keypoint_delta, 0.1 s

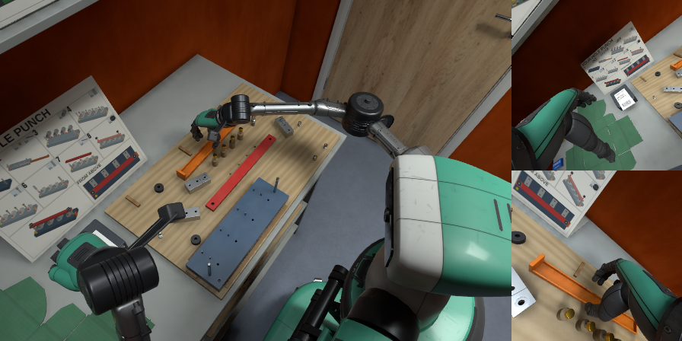R -77 907 714, -1 100 0, -85 -1 53, 43, tips 15 18 125, 23 75 126, 7 76 126, -10 40 66, -22 39 60. L -189 593 192, 0 100 0, 83 0 -56, 96, tips 15 12 123, 21 -106 124, 4 -106 125, -13 -107 122, -28 -104 102. Base. Camera 1813, 7 83 56, 100 -8 0

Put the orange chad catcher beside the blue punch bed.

R500518500503501498496501503t500499500r500500500l500500500 L501499501 B500500500
